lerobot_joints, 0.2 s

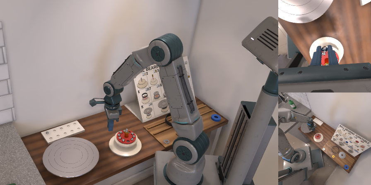R joints 34 21 -4 124 3 34 -56, 385 -245 137, 1 -1 -100, 29 -96 1, 15. Torso joints 536. Base. Camera 326 865 1060, -4 -84 -54, -99 -2 10
{"j1.pos": 33.5, "j2.pos": 21.3, "j3.pos": -4.0, "j4.pos": 124.1, "j5.pos": 2.6, "j6.pos": 33.7, "j7.pos": -56.1, "grip.pos": 14, "t1.pos": 536.3, "forward.pos": 0.0, "left.pos": 0.0, "turn_left.pos": 0.0}

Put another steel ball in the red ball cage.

{"j1.pos": 37.4, "j2.pos": 16.8, "j3.pos": -4.7, "j4.pos": 131.8, "j5.pos": 2.5, "j6.pos": 30.8, "j7.pos": -60.8, "grip.pos": 12, "t1.pos": 536.3, "forward.pos": -0.1, "left.pos": 0.0, "turn_left.pos": 0.0}
